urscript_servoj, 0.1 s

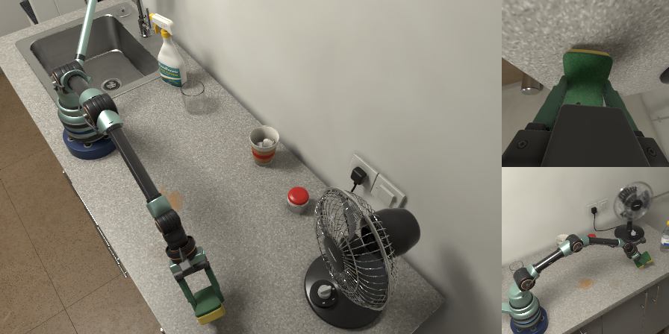R joints 46 68 52 23 -160, 491 -508 61, 43 -44 -79, 86 46 21, 52. Camera 633 -862 1081, -7 60 -79, 99 14 1
servoj([0.8025, 1.1826, 0.8992, 0.3973, -2.7942])
rq_move(89)

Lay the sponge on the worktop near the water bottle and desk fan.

servoj([0.8037, 1.2962, 0.8124, 0.2771, -2.9194])
rq_move(94)
